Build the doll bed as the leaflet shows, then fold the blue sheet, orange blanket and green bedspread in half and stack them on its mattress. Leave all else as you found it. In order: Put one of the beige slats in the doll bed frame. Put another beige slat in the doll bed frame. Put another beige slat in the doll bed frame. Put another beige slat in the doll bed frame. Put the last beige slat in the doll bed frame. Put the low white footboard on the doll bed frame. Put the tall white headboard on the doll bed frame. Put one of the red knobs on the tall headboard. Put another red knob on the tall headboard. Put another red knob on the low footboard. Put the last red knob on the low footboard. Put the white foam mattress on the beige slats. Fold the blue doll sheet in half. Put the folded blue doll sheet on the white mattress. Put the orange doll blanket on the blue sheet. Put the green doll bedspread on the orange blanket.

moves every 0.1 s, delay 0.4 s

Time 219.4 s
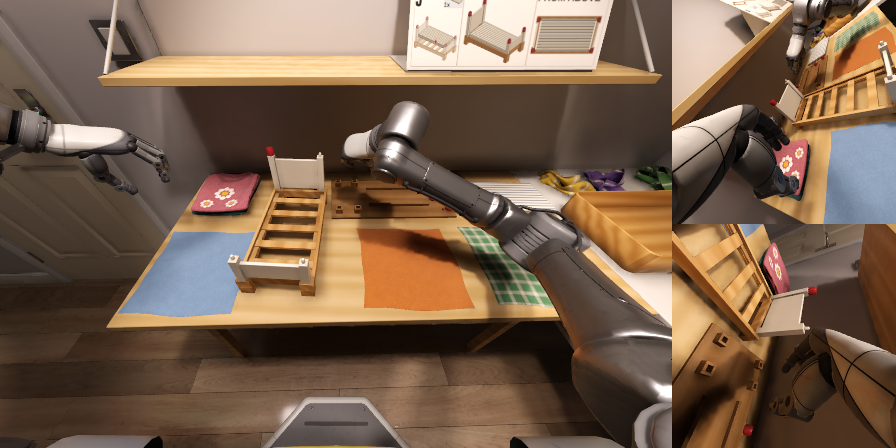C545 R521589398523577560406501535027t514521634i516581636m507547580r489543571e602585317 L396572354506597522421518441049t513482634i525416635m506417635r489416631e346534247 E500545

R515514517500498501500
R509513516
R506512516500499500500
R505512516501498500500
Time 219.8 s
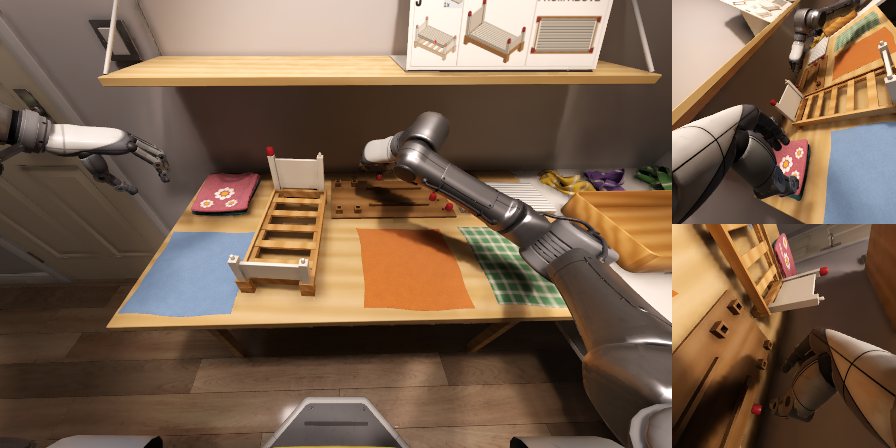C545 R534597407520577561405501530027t514521634i516581636m507547580r489543571e608586313 L396572354506597522421518441049t513482634i525416635m506417635r489416631e345534247 E500545

R505511516
R504511515500499500500
R504511515500499500500
R504511515501499500500
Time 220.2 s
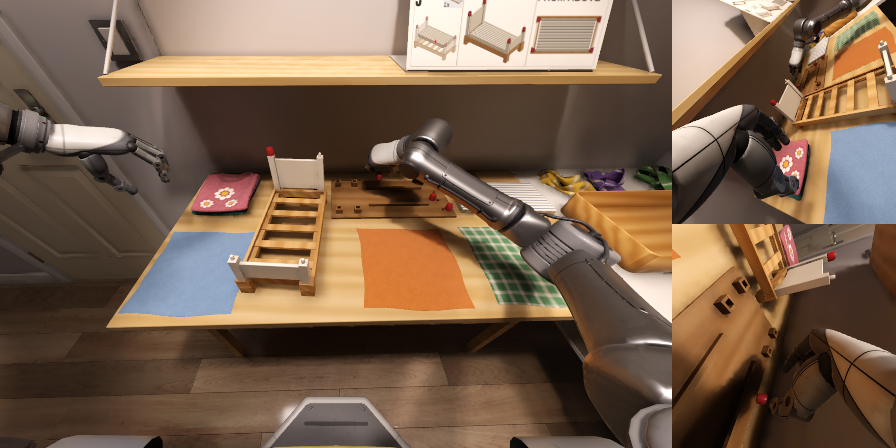C545 R538603414518577561404501528027t514521634i516581636m507547580r489543571e606586314 L396572354505597522421518441049t513482634i525416635m506417635r489416631e346534247 E500545

R504511514501499500500
R504509511500499500500
R503506508
R501502505
